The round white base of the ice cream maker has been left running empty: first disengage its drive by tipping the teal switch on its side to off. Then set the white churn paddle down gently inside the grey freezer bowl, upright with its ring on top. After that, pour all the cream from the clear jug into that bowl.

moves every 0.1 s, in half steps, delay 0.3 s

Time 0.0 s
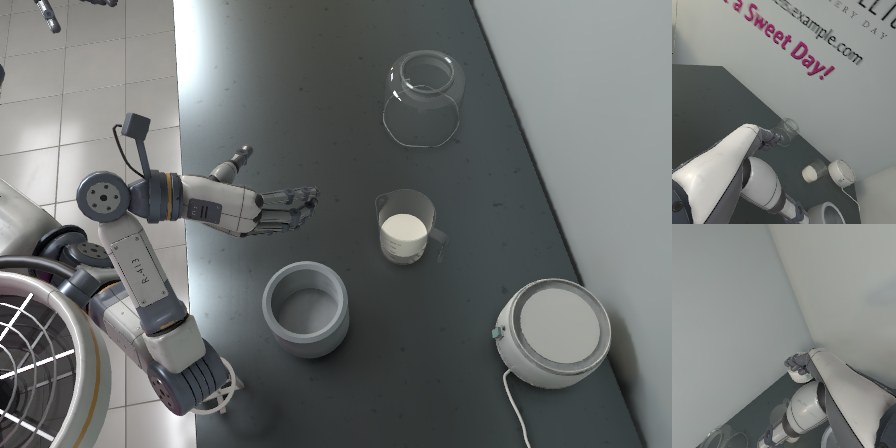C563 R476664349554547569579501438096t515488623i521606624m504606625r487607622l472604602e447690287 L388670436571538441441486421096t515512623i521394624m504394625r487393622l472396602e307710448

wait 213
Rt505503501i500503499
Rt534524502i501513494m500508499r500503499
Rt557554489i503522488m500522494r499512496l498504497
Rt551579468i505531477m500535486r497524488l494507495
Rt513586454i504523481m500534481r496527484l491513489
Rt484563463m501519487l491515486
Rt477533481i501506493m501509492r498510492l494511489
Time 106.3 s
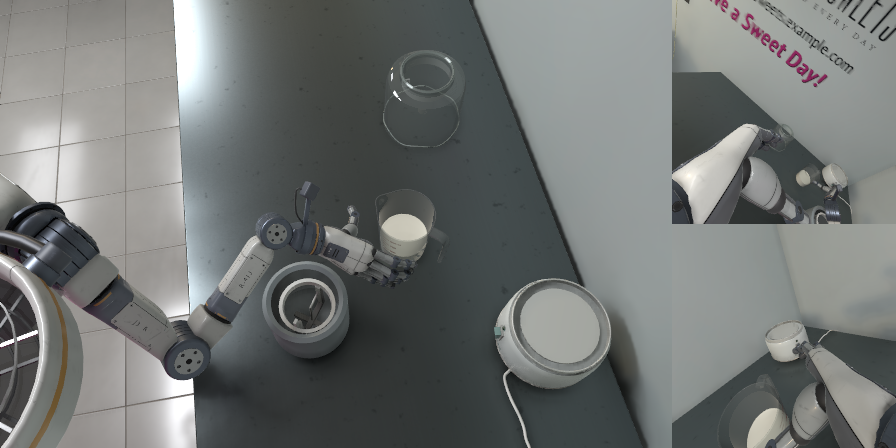C563 R517747364566554552564496423096t515464606i521629607m504631608r488631605l469625584e425744310 L388652436571538441441486421096t515512623i521394624m504394625r487393622l472396602e307691448

R487510515505508497500e469516542
R487510515503508497500e472512539
R487506515503506497500e475510534
R489506513e478506528
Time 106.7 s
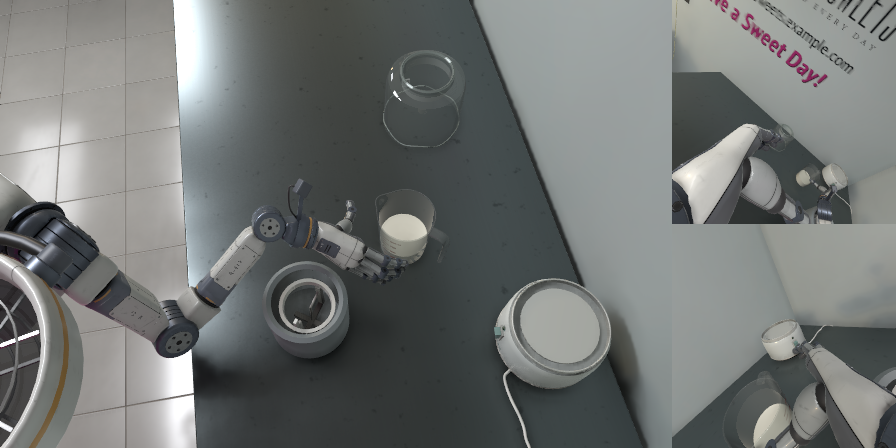C563 R515750366572549549558498418096t515464606i521629607m504631608r488631605l469625584e417750321 L388652436571538441441486421096t515512623i521394624m504394625r487393622l472396602e307691448

R492504510502502500500e484504522
R494504508e489502517
R495502505
R498500502500502500500
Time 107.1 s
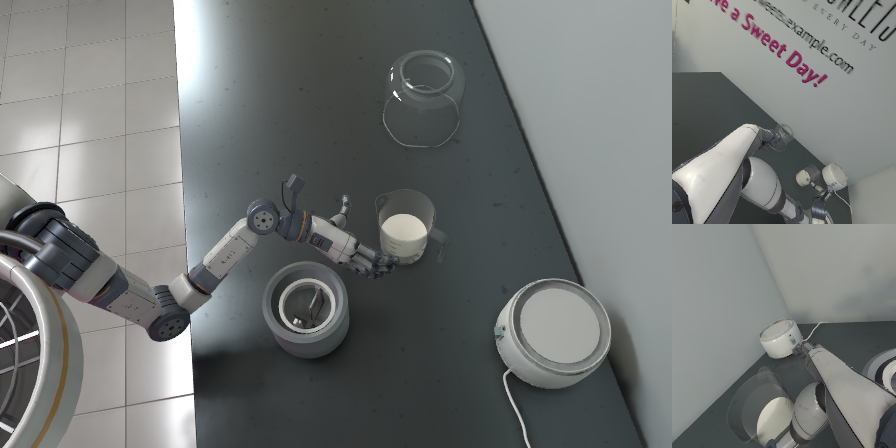C563 R512752369575547547554499416096t515464606i521629607m504631608r488631605l469625584e411752329 L388652436571538441441486421096t515512623i521394624m504394625r487393622l472396602e307691448

hold
R500502500
hold
Rt500501501i500499501m500499501r500499501l500500501
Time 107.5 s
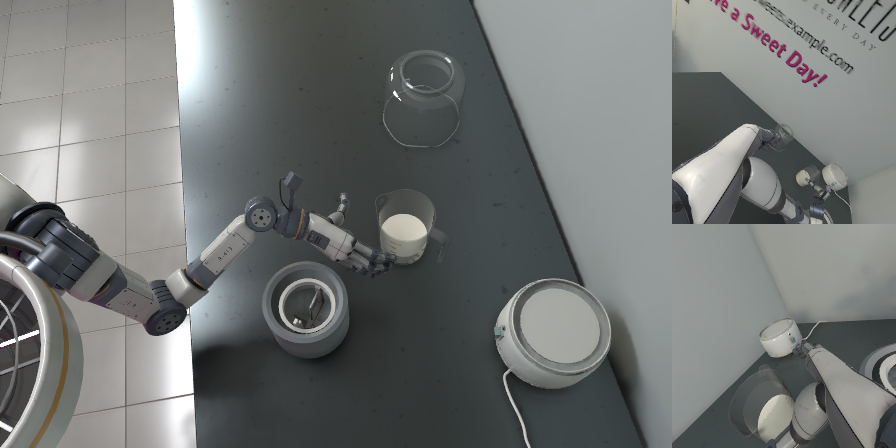C563 R511752370575546547553499415096t515464606i521629607m504631608r488631605l469625584e410752331 L388652436571538441441486421096t515512623i521394624m504394625r487393622l472396602e307691448

R507510503500500502500t500504505i500495504m500495505r500495505l501497504e509498494
R520524506t500504505e524494488
R528532508500500502500i500496504m500495505r500494505l502495505e531492493
R531534511501500504500t500503502i500497503m500494504r500494504l501495505
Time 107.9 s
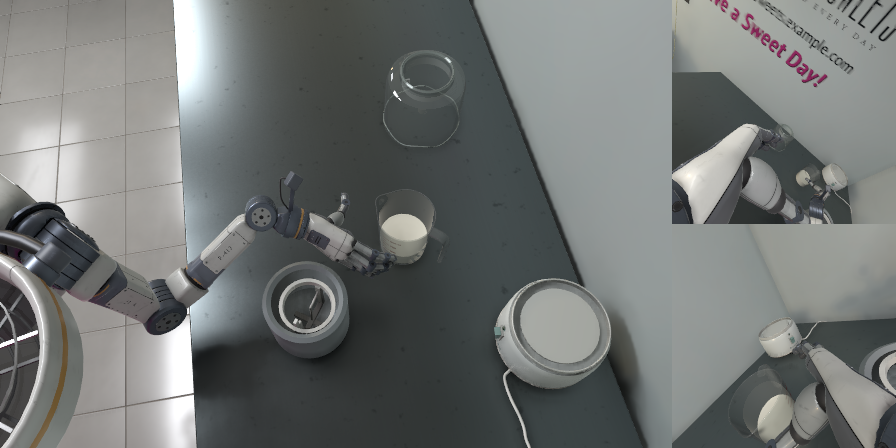C563 R511752370575547546553499415096t515464607i521629608m504630609r488630605l469625584e410752331 L388652436571538441441486421096t515512623i521394624m504394625r487393622l472396602e307691448

R530534516t500503502i500496503m500495503
R531532518t500503502i500496503m500497502
R529532518t500503502
R527530520t500501500i500499500
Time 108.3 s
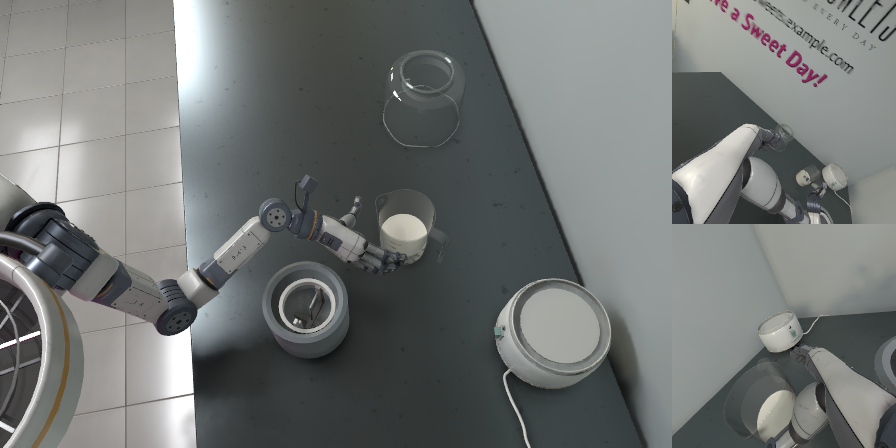C563 R517759372574548547553501415096t515469612i521623613m504622615r488622612l471618591e415751331 L388652436571538441441486421096t515512623i521394624m504394625r487393622l472396602e307691448

R525526519t500507504i500496502m500497501
R522522514t500501501i500499501m500499500
R514516509i500501500m500501500
Rt500498499
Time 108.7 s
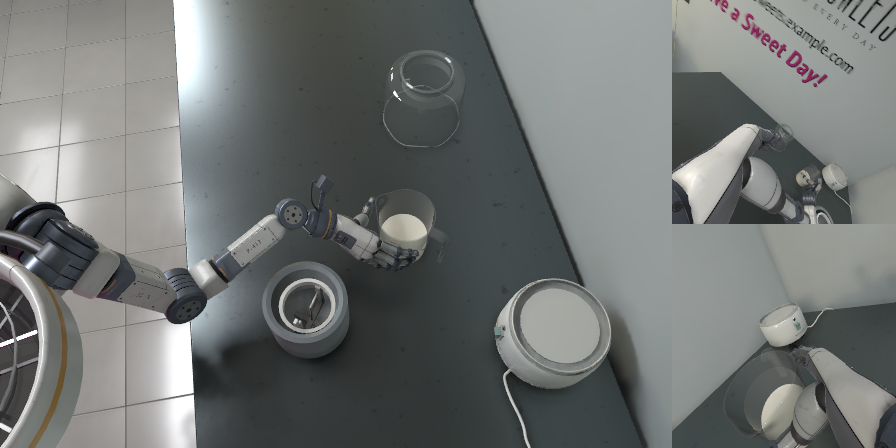C563 R524766376575548546552501415096t515473614i521620615m504621616r488621613l471617592e419749336 L388652436571538441441486421096t515512623i521394624m504394625r487393622l472396602e307691448

Rt500499499m500501500
hold
Rt500501500i500499501m500498501r500499501l500501500
Rt500505503i500495503m500494503r500495503l501497503
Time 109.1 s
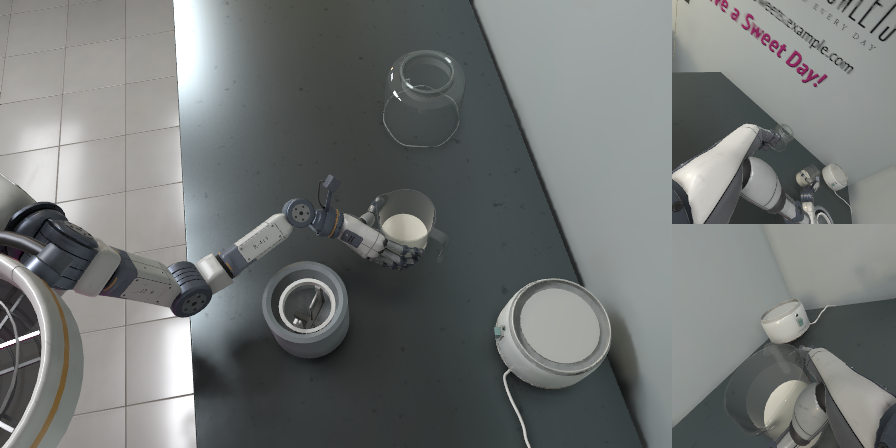C563 R526769377575548546552501415096t515474615i521620615m504621617r488621613l471617592e422748338 L388652436571538441441486421096t515512623i521394624m504394625r487393622l472396602e307691448

Ri500495503m500494503r500495503
Rt500503502i500495503m500495503r500495503l500495505
Rt501498499i500498501m500496503r500496503l500495504
Ri500502499m500496503r500497503l500495504
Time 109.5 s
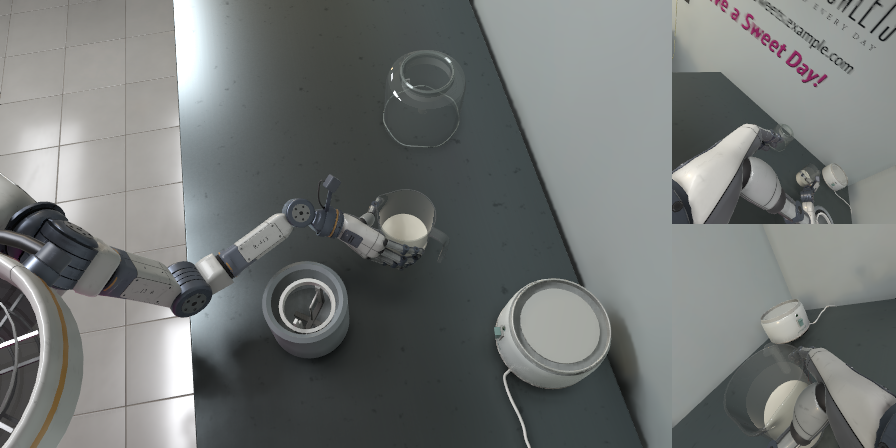C563 R526769377575548546552501415096t515475616i521617617m504617619r488618615l472615594e422748338 L388652436571538441441486421096t515512623i521394624m504394625r487393622l472396602e307691448

Rm500496503r500496503l500496503
Rm500495502r500495503l500494504
Rm500498501r500494503l500493504
Rt500512505i500493503m500496500r500498501l500499500
